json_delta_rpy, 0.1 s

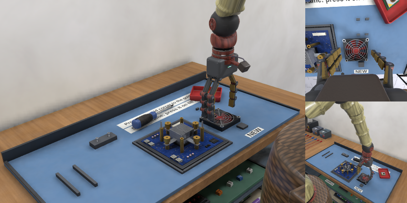R 518 -42 57, 1 0 -100, 22 -98 0, 104. Camera -304 622 596, 80 -41 -43, -48 -88 -4

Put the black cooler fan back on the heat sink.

{"arm": {"position": {"x": 0.5, "y": 0.1, "z": -5.0}}}
